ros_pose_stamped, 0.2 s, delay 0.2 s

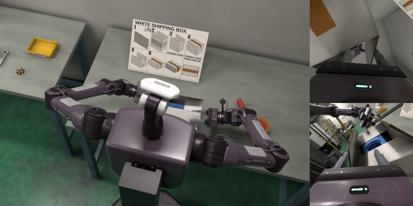R 399 -125 136, -12 98 -19, 89 2 -46, 78. L 468 69 138, 11 -98 -19, 87 0 50, 78. Base. Camera -529 -125 1639, 53 11 -84, 25 -97 3
right_pose: {position: {x: 0.3988, y: -0.1248, z: 0.1364}, orientation: {x: -0.636, y: -0.434, z: -0.295, w: 0.566}}
right_gripper: {position: 0.0784}
left_pose: {position: {x: 0.4680, y: 0.0692, z: 0.1385}, orientation: {x: 0.647, y: 0.420, z: -0.282, w: 0.571}}
left_gripper: {position: 0.0777}
base: {forward: 0.0000, left: 0.0000, turn_left: 0.000}

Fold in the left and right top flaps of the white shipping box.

right_pose: {position: {x: 0.3888, y: -0.1301, z: 0.1322}, orientation: {x: -0.650, y: -0.420, z: -0.283, w: 0.567}}
right_gripper: {position: 0.1007}
left_pose: {position: {x: 0.4776, y: 0.0710, z: 0.1314}, orientation: {x: 0.650, y: 0.423, z: -0.282, w: 0.564}}
left_gripper: {position: 0.1009}
